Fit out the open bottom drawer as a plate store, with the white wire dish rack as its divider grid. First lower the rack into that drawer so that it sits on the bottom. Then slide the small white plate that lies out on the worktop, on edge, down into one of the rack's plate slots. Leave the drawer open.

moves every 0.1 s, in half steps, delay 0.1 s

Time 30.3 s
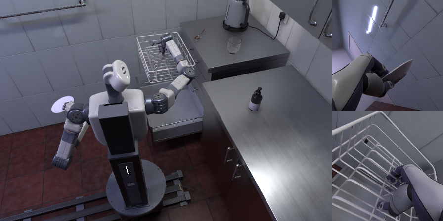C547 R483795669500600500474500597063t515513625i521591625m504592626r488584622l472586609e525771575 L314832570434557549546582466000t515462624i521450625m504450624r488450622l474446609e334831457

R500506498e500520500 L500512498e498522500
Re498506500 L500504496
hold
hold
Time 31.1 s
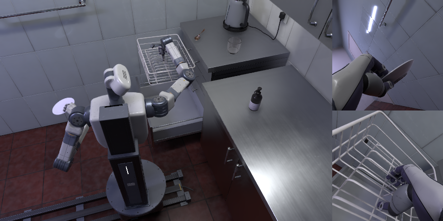C547 R483798669500600500474500597063t515513625i521591625m504592626r488584622l472586609e525776575 L314835570434557549546582466000t515462624i521450625m504450624r488450622l474446609e333836458

R500510498e500516500 L500518498e500520500
R500522498e500526500 L500528498e500530500
R500528498e500534500 L500536500e500538500
R500536498e500540500 L500542498l501502499e500542500
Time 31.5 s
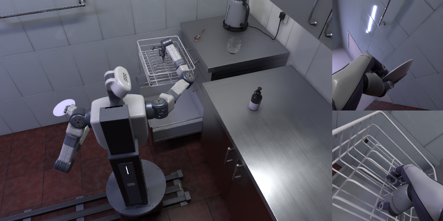C547 R483803668500600500474500597063t515513625i521591625m504592626r488584622l472586609e525779575 L314840570434557549546582466000t515462624i521450625m504450624r488450622l473446609e333840458

R500544498e500544500 L500550498e502544498
R498544498e500544500 L500552498e502542498
R498538498e500542500 L500546498e502542500
R500534498e500540500 L500540498e500542500
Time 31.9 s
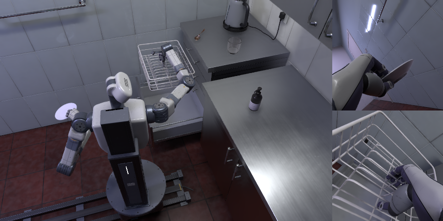C547 R483814669500600500474500597063t515513625i521591625m504592626r488584622l472586609e525789575 L314851570434557549546582466000t515462624i521450625m504450624r488450622l474447609e334849457

R500532498e500538500 L500538498e500542500
R500534498e500540500 L500542498e500542500
R500532498e498540502 L500540498e500542500
R498532498e498538500 L500540498e500542500
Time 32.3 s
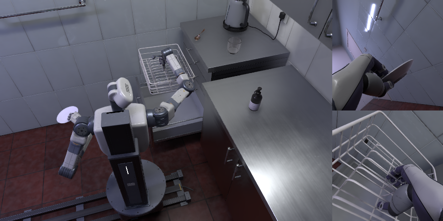C547 R483823669500600500474500597063t515513625i521591625m504592626r488584622l472586609e525798575 L314860570434557549546582466000t515462624i521450625m504450624r488450622l474447609e334858457

R498534498e500540500 L500542498e500544500
R500536498e500542500 L500544498e500544500
R500534498e500542500 L500542500e500544500
R500534498e500540500 L500540498e500542500
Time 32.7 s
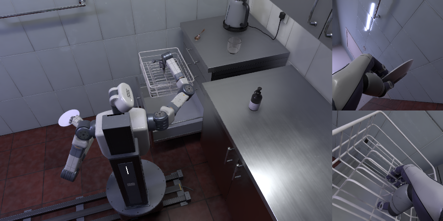C547 R483833669500600500474500597063t515513625i521591625m504592626r488584622l472586609e525810575 L314871570434557549546582466000t515462624i521450625m504450624r488450622l474447609e334870457

R500534498t505544485i500472498m500484498e500540500 L500542498e500542500
R500532498e500538500 L500540498e500542500
R500532498e500538500 L500538500e500542500
R500532498e500538500 L498538498e500542500
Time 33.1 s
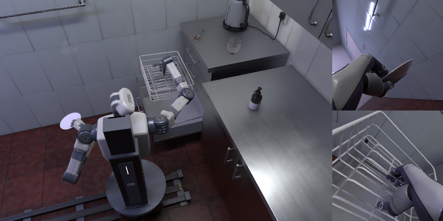C547 R483841669500600500474500597063t516513625i521591625m504591626r488584622l472586609e525817575 L314879570434557549546582466000t515462624i521450625m504450624r488450622l474447609e334876457

R500534498e500540500 L498542498e500542500
R498534498e498540500 L500542498e500542500
R498534498e498540502 L500540500e500542500
R498532498e498540502 L500540500e500542500
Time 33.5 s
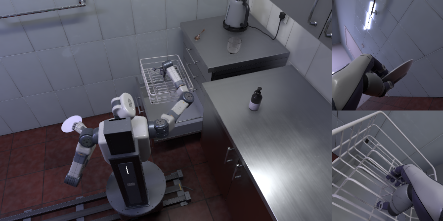C547 R483850668500600500474500597063t516513625i521591625m504591626r488584622l472586609e525826575 L314888570434557549546582466000t515462624i521450625m504450624r488450622l474447609e334886457

R500532498e500538500 L500540498t500464481m501504498r500506497e500542500
R500530498e500538500 L500538498e500542500
R500526498e498536502 L500532498e498542500
R500518498e498530502 L500524498m500502499r501505498e496536502
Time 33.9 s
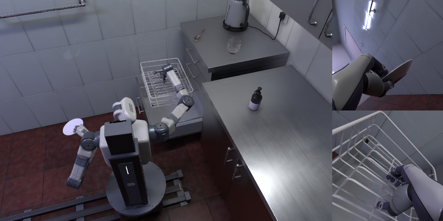C547 R483859668500600500474500597063t516513625i521591625m504591626r488584622l472586609e525835575 L314896570434557549546582466000t515462624i521450625m505450624r486450622l474447609e334895457

R500508500t502544485e498520502 L500514498e498522502
Re500506500
hold
hold
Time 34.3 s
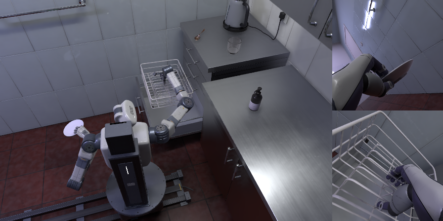C547 R483862669500600500474500597063t516513625i521591625m504591626r488584622l472586609e524840575 L314899570434557549546582466000t515462624i521450625m505450624r486450622l473447609e333900458

L500502500
R500492498
R500496498
R500516498500500496500
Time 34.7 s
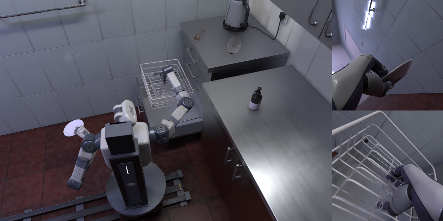C547 R483862669500600500474500597063t515513625i521591625m504592626r488584622l472586609e524840575 L314899570434557549546582466000t515462624i521450625m505450624r486450622l473447609e333900458

R502542498500500494500
R502562496498500494500
R504566496498502494500
R502568498
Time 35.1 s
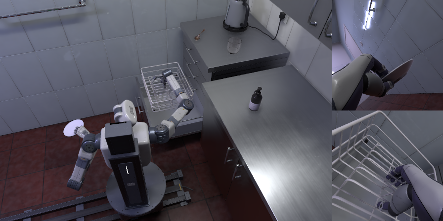C547 R484873668504600499475502597063t515513625i521591625m504592626r488584622l472586609e525844574 L314899570434557549546582466000t515462624i521450625m505450624r486450622l473447609e333900458

R500568498500500498500e504526490
R498570498e502524492
R500568498e500526492
R500568500e496530492
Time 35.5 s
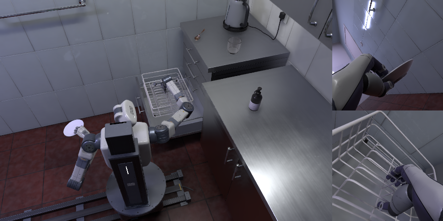C547 R484890668505600499475502597063t515513625i521591625m504592626r488584622l472586609e525850572 L314899570434557549546582466000t515462624i521450625m505450624r486450622l473447609e333900458

R502568500e494530492 Lr502506497l500501500
R502568500e494526492
R506568500e492526494
R504568500e490526494
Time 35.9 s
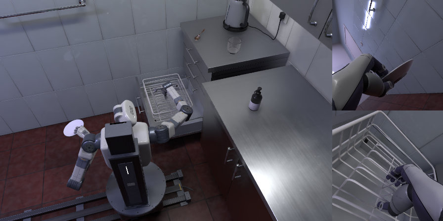C547 R485906668505600499475502597063t515513625i521591625m504592626r488584622l472586609e524857571 L314899570434557549546582466000t515462624i521450625m505450624r487450622l473447609e333900458

R504570500e486526496
R502568500e482526496
R502566500e480526498
R498566500e478524498
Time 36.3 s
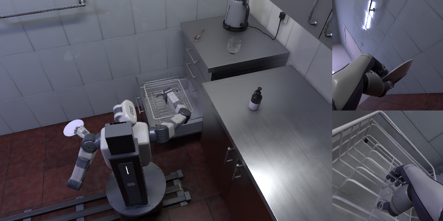C547 R485925668505600499475502597063t515513625i521591625m504592626r488584622l472586609e520864570 L314899570434557549546582466000t515462624i521450625m505450624r487450622l473447609e333900458

R500562500e476522500
R500552498e476520500
R500540500e480514500 Ll501502499
R498528500e484510502
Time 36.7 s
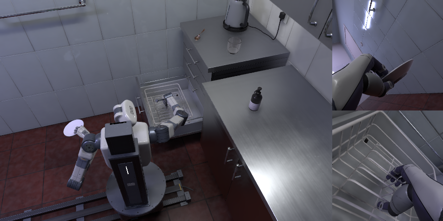C547 R485937668505600499475502597063t515513625i521591625m504592626r488584622l472586609e516868570 L314899570434557549546582466000t515462624i521450625m505450624r487450622l473447609e333900458

R500520500e486508502
R500516500e488506502
R500516500e488506502 L500498498
R498508498500500498500e492504502
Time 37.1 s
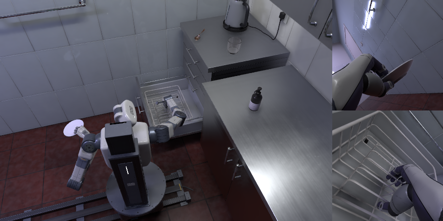C547 R485943668505600499475502597063t515513625i521591625m504591626r488584622l472586609e512871570 L314899570434557549546582466000t515462624i521450625m505450624r487450622l474447609e333900458

R500504498e498500500
Re498500502
hold
R502510498500500500500t502534491i500478499m500488498
